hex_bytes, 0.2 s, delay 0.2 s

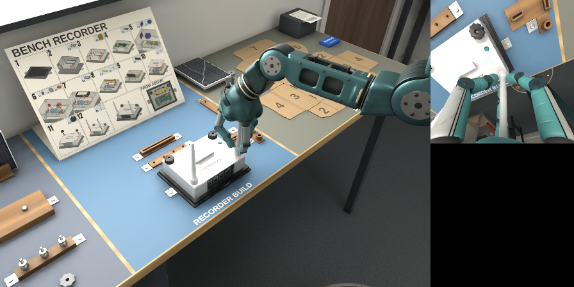R 61 596 696, 0 100 0, 96 0 -27, 17, tips 0 -17 152, 15 9 153, -14 8 152. Base. Camera 1486, 0 65 76, 100 -1 0

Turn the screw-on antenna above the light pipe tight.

8058037F47F77F42F1E36800800800800800800800800800800800800
